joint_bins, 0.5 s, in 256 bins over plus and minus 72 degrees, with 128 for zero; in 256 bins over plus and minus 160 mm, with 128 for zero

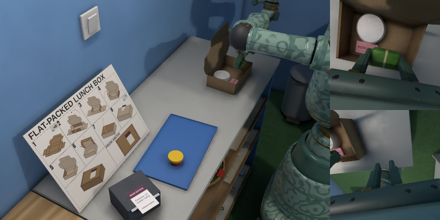R joints 78 59 -73 118 120 -100 89, 429 -219 140, 0 24 -97, -2 -97 -24, 19. L joints 99 9 -105 99 100 -91 120, 464 -11 93, 25 1 -97, -1 -100 -2, 59. Torso joints 316. Base. Camera 60 1347 971, 38 -66 -64, -87 -50 0

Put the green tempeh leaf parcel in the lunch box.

128 128 128 128 128 128 128 45 127 121 128 121 129 128 128 124 128 128 128 128
